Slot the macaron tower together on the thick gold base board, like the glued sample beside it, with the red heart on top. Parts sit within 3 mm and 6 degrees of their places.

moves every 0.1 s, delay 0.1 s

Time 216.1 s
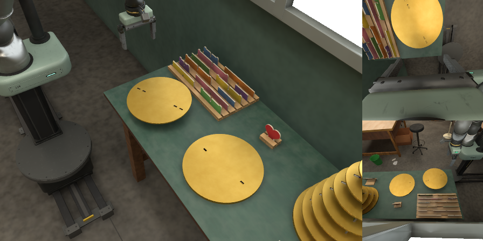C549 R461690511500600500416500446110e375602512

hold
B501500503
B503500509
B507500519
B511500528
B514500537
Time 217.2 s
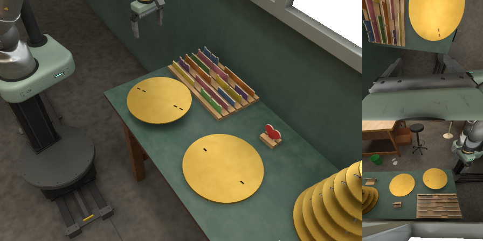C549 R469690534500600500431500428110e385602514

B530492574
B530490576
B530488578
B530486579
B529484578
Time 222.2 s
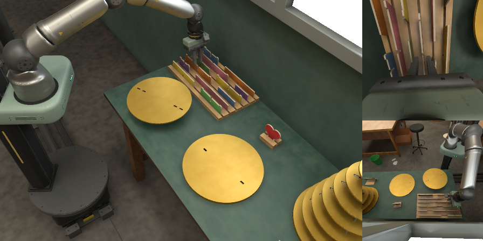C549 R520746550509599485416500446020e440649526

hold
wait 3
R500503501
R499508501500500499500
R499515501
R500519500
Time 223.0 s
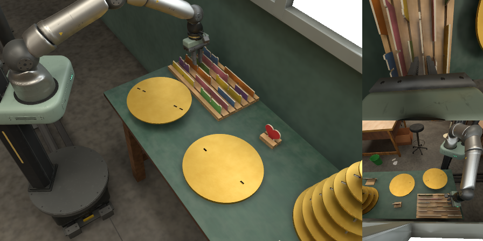C549 R520747550510598485416500446020e440649526

R500516500
R500510500
R500505500
hold
hold
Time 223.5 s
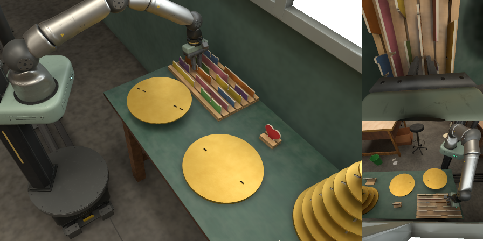C549 R520754550510598485416500446020e441653527

R500500500500500500480
hold
hold
hold
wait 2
R498500499500499500500
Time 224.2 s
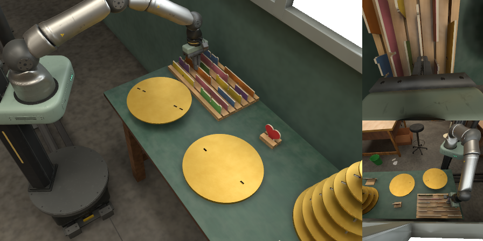C549 R520754550510598485416500446004e441653527

R496500497500497500500
R492500494500494500500
R488500490500492501500
R487500488500491501500
R487500488499490501500
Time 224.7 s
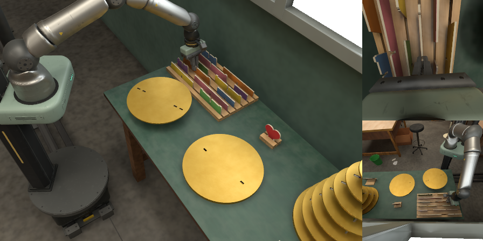C549 R516754547511598487421501439004e439646525

R487500488499490500500
R488500488500491500500
R490500488500494500500
R492500492500496501500
R495500497500499501500
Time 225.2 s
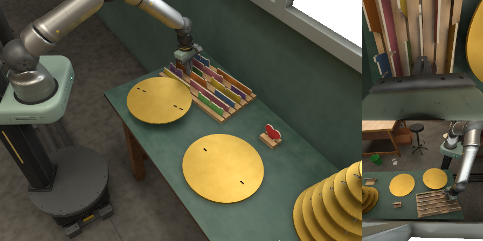C549 R511754541513598488429501430004e437640522

R498500499500501500500
R499500500499501500500
hold
hold
hold
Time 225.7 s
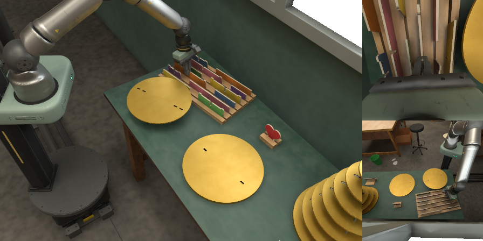C549 R509754541513598487429500430004e437639523

hold
R500500499500500500511
hold
hold
hold
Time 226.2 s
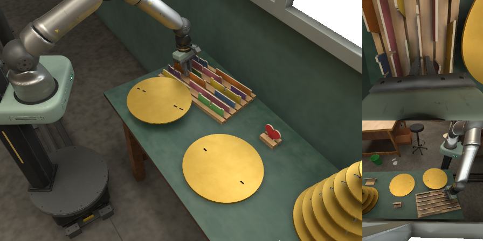C549 R509754540513598488428501430015e437639522

R500497501
R500493501
R500485500
R500476500
R502473501
